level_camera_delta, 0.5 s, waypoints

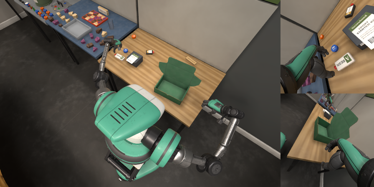R 442 973 397, -7 99 13, -55 -15 82, 47, tips 15 16 125, 23 78 125, 6 78 125, -10 40 66, -21 39 60. L -265 1006 1055, -22 96 15, -59 -1 -81, 66, tips 15 -6 125, 24 -87 125, 6 -87 125, -10 -40 66, -21 -39 60. Base. Camera 1124, -3 88 48, 100 4 0

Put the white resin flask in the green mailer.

R500500500500500500501t500500500m500500500r500500500l500500500 L506605494500500500499t500500500i500500500m500500500r500500500l500500500 B500500500
